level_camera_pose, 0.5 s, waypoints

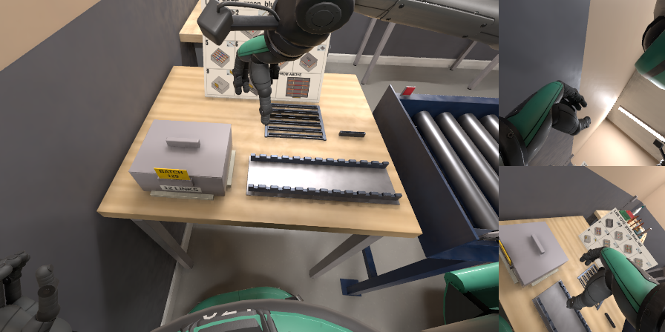R 11 247 333, -1 100 0, -42 0 91, 83, tips 15 -2 125, 24 96 126, 7 96 125, -10 40 66, -21 38 60. L -270 290 48, 33 -61 71, 89 46 -2, 21, tips 15 -29 124, 21 -64 126, 4 -65 125, -12 -65 122, -28 -67 110. Base. Head -10 49. Camera 483, 1 80 59, 100 -1 0
R503562333499600500458500591083t500500500i500500500m500500500r500500500l500500500 L433573262533439571589546498021t500500500i500500500m500500500r500500500l500500500 B500500500 E500500

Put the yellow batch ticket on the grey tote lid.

R503563334499600500457500590083l500500499 L432573262
